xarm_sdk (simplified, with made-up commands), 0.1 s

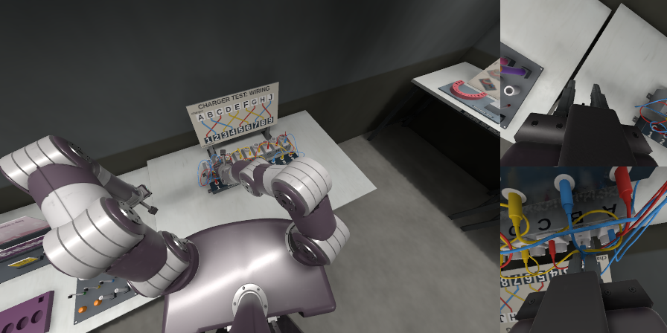R 541 72 121, 77 21 -60, -26 97 0, 11. L 365 423 184, 37 28 -88, 61 -80 0, 32. Base. Camera 10 -9 903, 52 -8 -85, -15 -99 0
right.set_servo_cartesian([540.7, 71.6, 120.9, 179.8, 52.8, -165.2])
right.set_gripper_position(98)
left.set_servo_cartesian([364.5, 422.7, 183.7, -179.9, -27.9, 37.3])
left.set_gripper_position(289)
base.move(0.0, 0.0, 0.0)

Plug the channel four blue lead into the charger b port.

right.set_servo_cartesian([541.3, 69.7, 112.8, 179.8, 52.8, -165.2])
right.set_gripper_position(1)
left.set_servo_cartesian([364.8, 422.9, 183.6, -179.9, -27.9, 37.3])
base.move(0.1, 0.0, 0.0)
